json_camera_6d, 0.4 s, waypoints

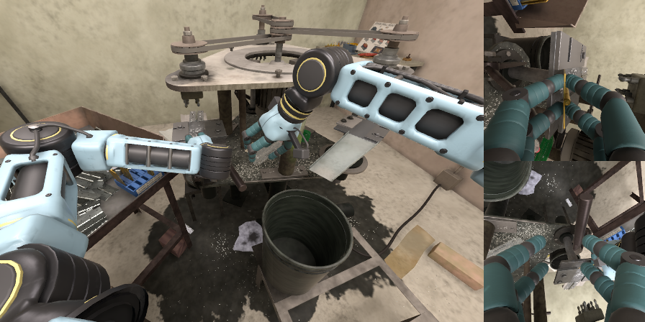R 45 -26 459, -35 49 80, -89 10 -45, 39, tips 19 -28 131, 19 28 131, -19 28 131, -19 -28 131. L -150 -48 597, -43 -22 88, -17 -93 -32, 0, tips 19 6 130, 19 -6 130, -19 -6 130, -19 6 130. Base. Head 29 40. Camera 575, 0 -76 -65
{"right": {"position": [0.045, -0.026, 0.459], "rotation": [0.302, 0.866, -0.398, -0.888, 0.104, -0.447], "gripper": 0.039, "thumb": [0.019, -0.028, 0.131], "index": [0.019, 0.028, 0.131], "middle": [-0.019, 0.028, 0.131], "ring": [-0.019, -0.028, 0.131]}, "left": {"position": [-0.150, -0.048, 0.597], "rotation": [-0.889, 0.283, -0.360, -0.168, -0.933, -0.319], "gripper": 0.000, "thumb": [0.019, 0.006, 0.130], "index": [0.019, -0.006, 0.130], "middle": [-0.019, -0.006, 0.130], "ring": [-0.019, 0.006, 0.130]}, "base": [0.000, 0.000, 0.000], "head": [0.499, 0.701]}

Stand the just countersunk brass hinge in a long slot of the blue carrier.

{"right": {"position": [0.045, -0.026, 0.459], "rotation": [0.302, 0.867, -0.397, -0.888, 0.105, -0.448], "gripper": 0.040, "thumb": [0.019, -0.028, 0.131], "index": [0.019, 0.028, 0.131], "middle": [-0.019, 0.028, 0.131], "ring": [-0.019, -0.028, 0.131]}, "left": {"position": [-0.219, -0.074, 0.534], "rotation": [-0.952, -0.020, -0.304, 0.010, -0.999, 0.035], "gripper": 0.000, "thumb": [0.019, -0.013, 0.119], "index": [0.019, 0.023, 0.111], "middle": [-0.019, 0.020, 0.113], "ring": [-0.019, -0.021, 0.111]}, "base": [0.000, 0.000, 0.000], "head": [0.500, 0.702]}
